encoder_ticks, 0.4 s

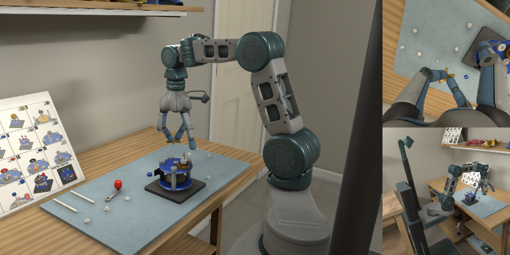R joints 62 -57 18 88 1 74 -77, 540 -178 120, 1 0 -100, 31 95 0, 5, tips 0 -10 157, 99 0 155, 0 14 157, -99 0 155. Torso joints 521. Base. Camera -105 641 507, 55 -77 -32, -81 -58 2
2749,1395,2248,3044,2057,2894,1173,5,0,-10,157,99,0,155,0,14,157,-99,0,155,521,0,0,2048

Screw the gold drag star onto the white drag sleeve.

2773,1276,2104,3150,2050,2935,971,0,0,12,142,98,0,155,0,-18,134,-100,0,155,521,0,0,2048
